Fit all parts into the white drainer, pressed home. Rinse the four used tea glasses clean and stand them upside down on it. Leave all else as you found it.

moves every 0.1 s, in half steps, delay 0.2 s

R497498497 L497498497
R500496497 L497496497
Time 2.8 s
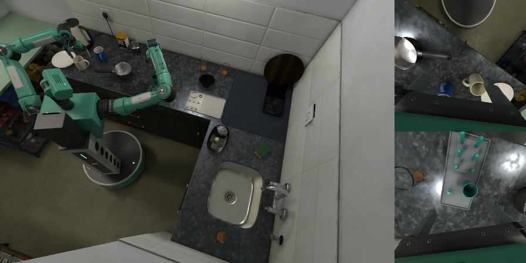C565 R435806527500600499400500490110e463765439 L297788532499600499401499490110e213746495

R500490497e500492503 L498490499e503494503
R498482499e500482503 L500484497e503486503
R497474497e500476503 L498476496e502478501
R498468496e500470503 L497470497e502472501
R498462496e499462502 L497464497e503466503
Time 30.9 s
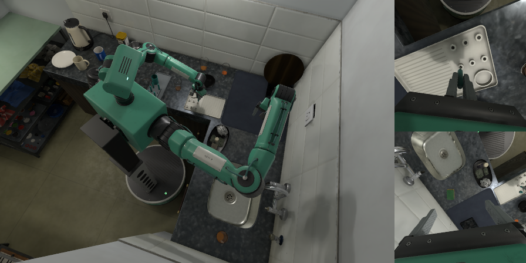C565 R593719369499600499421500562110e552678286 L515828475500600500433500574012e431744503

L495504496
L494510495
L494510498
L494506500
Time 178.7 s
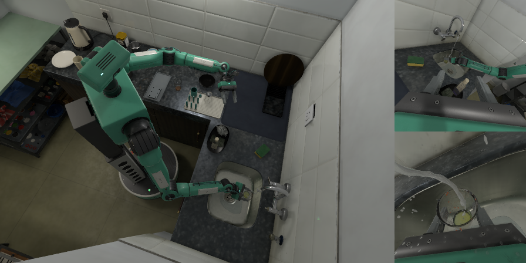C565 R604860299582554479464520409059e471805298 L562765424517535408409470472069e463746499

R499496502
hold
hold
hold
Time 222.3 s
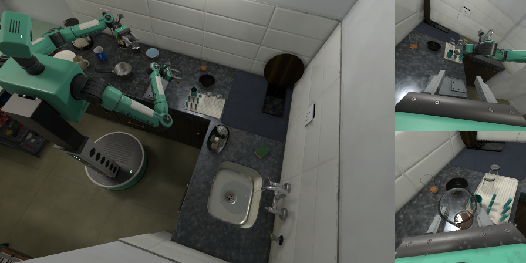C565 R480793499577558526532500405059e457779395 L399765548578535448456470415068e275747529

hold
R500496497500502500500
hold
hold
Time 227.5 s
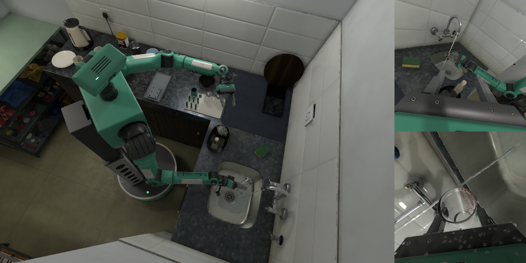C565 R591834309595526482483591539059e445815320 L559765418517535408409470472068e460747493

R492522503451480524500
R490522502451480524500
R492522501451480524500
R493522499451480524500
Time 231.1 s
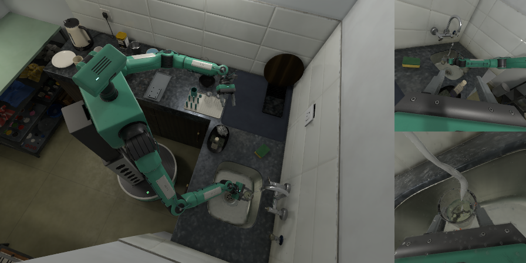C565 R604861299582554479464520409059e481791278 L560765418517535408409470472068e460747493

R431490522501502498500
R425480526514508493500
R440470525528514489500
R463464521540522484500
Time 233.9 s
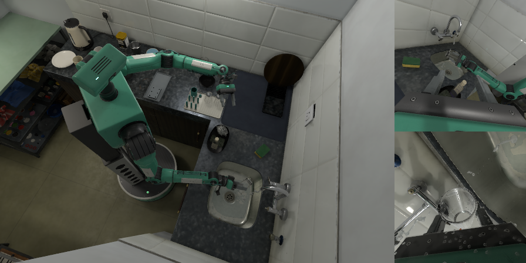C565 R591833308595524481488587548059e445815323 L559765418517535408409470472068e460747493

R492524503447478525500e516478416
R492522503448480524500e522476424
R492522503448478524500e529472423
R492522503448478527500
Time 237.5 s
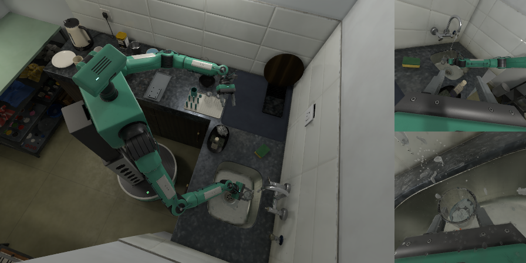C565 R604861299581554478463519409059e482791278 L560765418517535408409470472068e460747493

R461494512
R428490523501500498500
R424480524514506493500e438514484
R440468525529514488500
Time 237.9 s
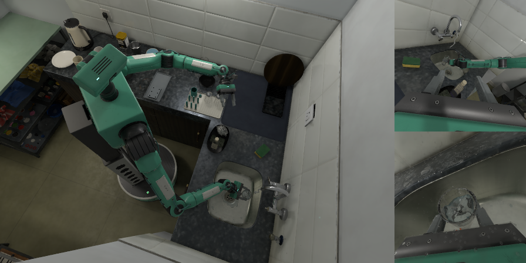C565 R599861301581554478463519409059e480791277 L560765418517535408409470472068e460747493

R465464523541522485500
R486460520550528482500
R494458516551528480500
R495456515551528480500
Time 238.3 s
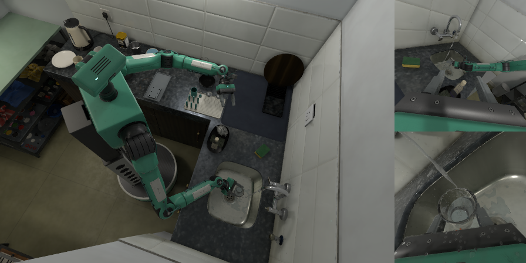C565 R589855306583552481455544423059e466794274 L559765418517535408409470472068e460747493

R494456513552528479500
R494458513552526479500
R498464509551524478500
R503468503552522476500
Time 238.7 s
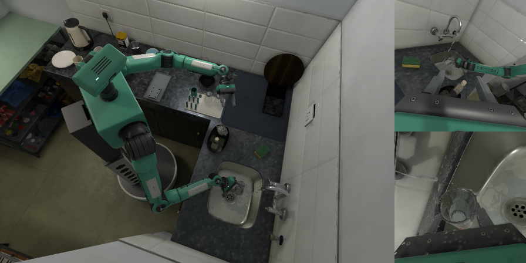C565 R588846309587547483451576458059e457801282 L559765418517535408409470472068e460747493

R503470500553522475500
R504470498552522473500
R504470498552522473500
R501470498552520473500
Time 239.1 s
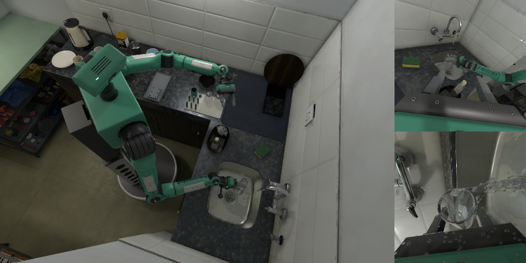C565 R589839309591537484462593501059e449808295 L560765418517535408409470472068e460747493

R501470498552520473500
R503472497551520475500
R503476497542518478500
R500482497533514483500
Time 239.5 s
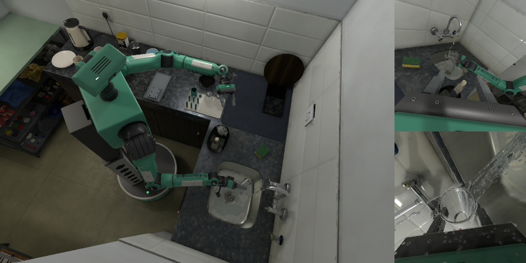C565 R590833308595525482484589542059e445814314 L559765418517535408409470472068e460747493

R498488499518508492500
hold
R497496500501500498500
hold
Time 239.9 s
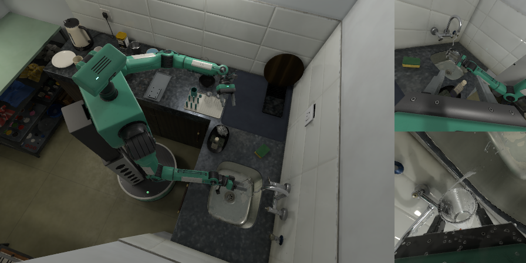C565 R591831308595520478497580560059e446815327 L560765418517535408409470472068e460747493

hold
R499490502
R499466502498492499500
R499438504498482499500
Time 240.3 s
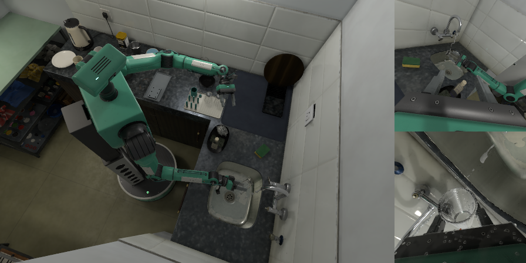C565 R591831308596520478497580561059e446815328 L559765418517535408409470472068e460747493

R497414510500472500500
R494402526500466500500
R487412555500462500500
R482428582500460500500
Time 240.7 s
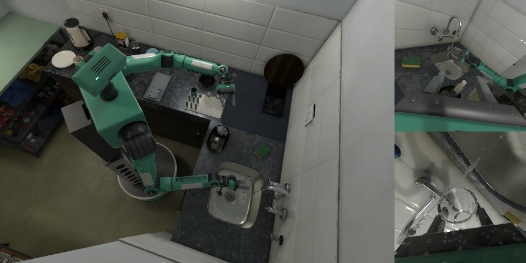C565 R591816310598520493488580559059e445812307 L559765418517535408409470472068e460747493

R480446601500462500500
R476460608500464500500
R473464611500464497500e539470460
R472462613500464497500
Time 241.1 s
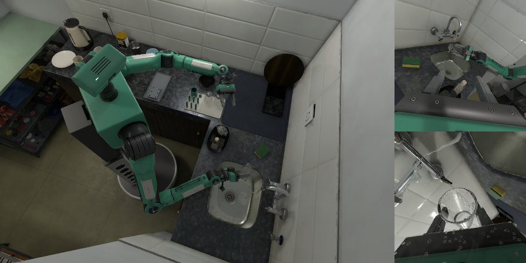C565 R588803328596520521471580553059e449801280 L559765418517535408409470472068e460747493

R472462613500464500500
R472464613500464500500
R473464611500464500500
R472464610500466500500 L496500502500500500514
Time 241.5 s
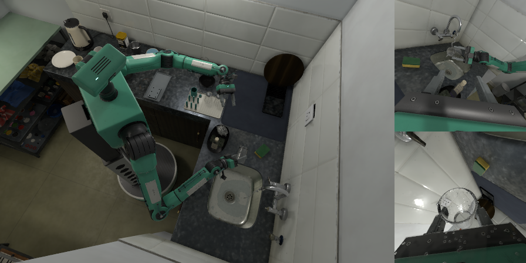C565 R582796353587520545459580544059e459794272 L559765418517535408409470472068e460747493

R470462612501466498500 L500510506500498500500
R470462612501464498500 L502520510500494500500
R470462612500464500500 L504526511500494500500
R471462604500466500500 L504524511501494498500
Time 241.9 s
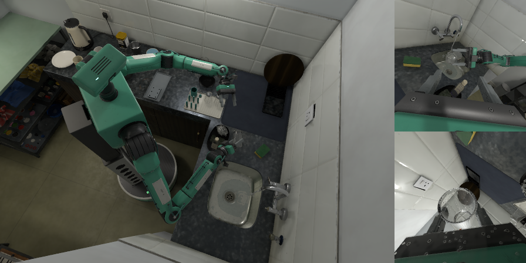C565 R576789377572520566449580532059e475786268 L560767419518535408409469471082e460747493

R474468586500470500500 L502514507
R481474563501478498500
R487484534501488498500
hold
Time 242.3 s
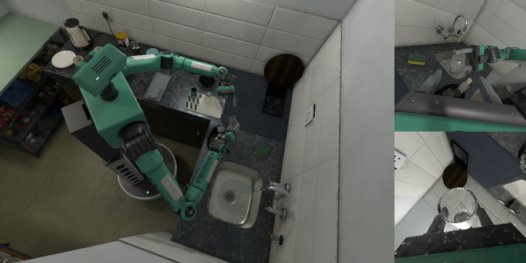C565 R571783397555521581443580519059e495776270 L561771421521535409410470468082e459750493

hold
R499496502
hold
hold
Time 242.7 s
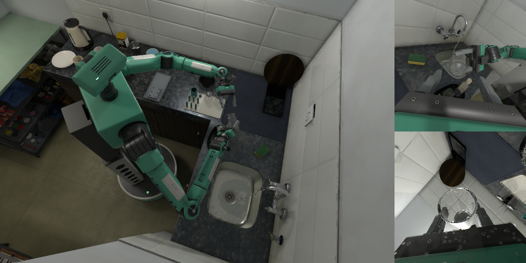C565 R570782400553520583442580517059e499773271 L561771421521535409410470468082e459750493

hold
R496496502 L496496502
hold
hold
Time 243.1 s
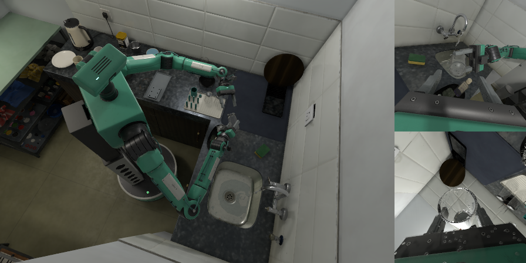C565 R570782400553520583442580517059e499773271 L561771421521535409410470468082e459750493

hold
hold
hold
hold
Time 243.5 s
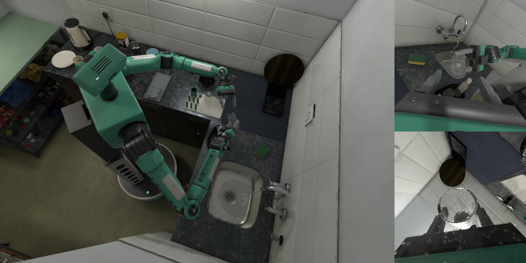C565 R570782400553520583442580517059e499774272 L561771421521535409410470468082e459750493

hold
hold
hold
hold
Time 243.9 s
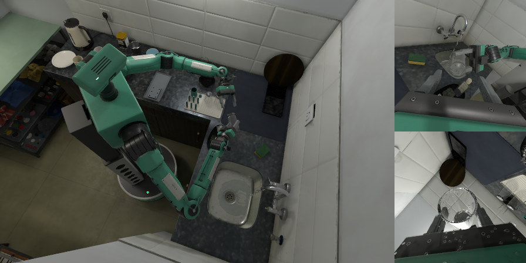C565 R570782400553520583442580518059e499774272 L561771421521535409410470468082e459750493

hold
hold
hold
hold
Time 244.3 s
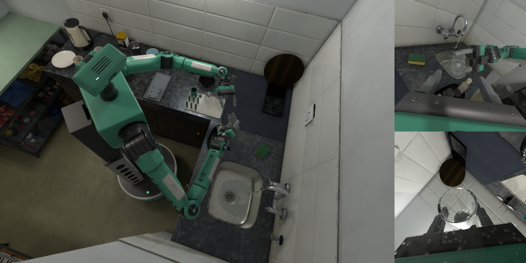C565 R570782400553520583442580518059e499774272 L561771421521535409410470468082e459750493

hold
hold
hold
hold
